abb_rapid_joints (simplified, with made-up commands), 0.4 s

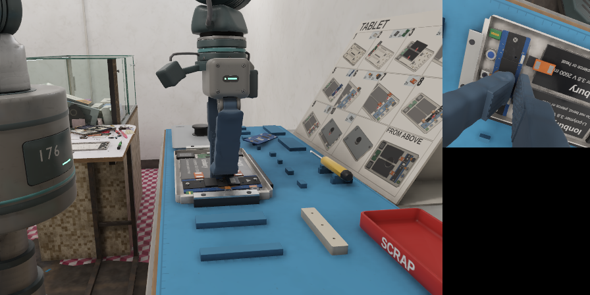R joints 17 42 101 -5 35 -35, 571 -179 43, 2 -6 -100, -38 92 -7, 5. Torso joints 246. Base. Camera 675 -641 203, -21 94 -26, 98 22 0
MoveAbsJ [17.0,41.9,101.2,-5.4,34.7,-35.2], v10, fine, tool0;
g_MoveTo 4.7;
Set_torso [245.8];
Set_base [0.0,0.0,0.0];

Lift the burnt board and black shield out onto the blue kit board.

MoveAbsJ [16.7,41.7,101.6,-5.3,34.4,-33.3], v10, fine, tool0;
g_MoveTo 7.4;
Set_base [-0.1,0.0,0.0];
